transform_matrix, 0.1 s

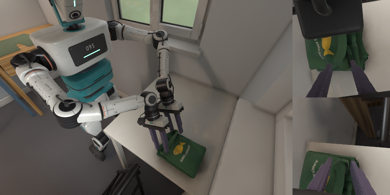R 627 -85 867, 48 -24 -84, -87 0 -49, 46. L 639 48 862, 49 -17 -86, -87 1 -49, 46. Base. Camera 734 -354 1507, -41 57 -72, 82 58 -1
right matrix: -0.117 -0.871 0.476 0.627 -0.970 -0.003 -0.245 -0.085 0.215 -0.490 -0.845 0.867; gripper: 0.046
left matrix: -0.089 -0.869 0.487 0.639 -0.985 0.005 -0.171 0.048 0.146 -0.495 -0.857 0.862; gripper: 0.046
base: 0.000 0.000 0.000

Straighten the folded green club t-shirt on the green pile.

right matrix: -0.077 -0.884 0.460 0.614 -0.976 -0.027 -0.216 -0.094 0.204 -0.466 -0.861 0.892
left matrix: -0.087 -0.874 0.478 0.645 -0.988 0.013 -0.156 0.045 0.130 -0.486 -0.864 0.877
